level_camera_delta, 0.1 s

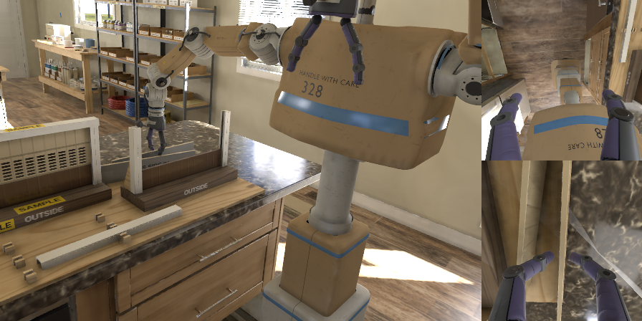R -293 534 1396, 0 100 0, -73 0 69, 24, tips 0 -21 146, 0 20 146. L 164 90 725, 0 100 0, -72 0 69, 126, tips 0 75 146, 0 -74 147. Base. Camera 614, 3 37 93, 100 -8 0

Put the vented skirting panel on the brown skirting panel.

R500504500500500500501t500500500 L500500500500500500500 B500500500
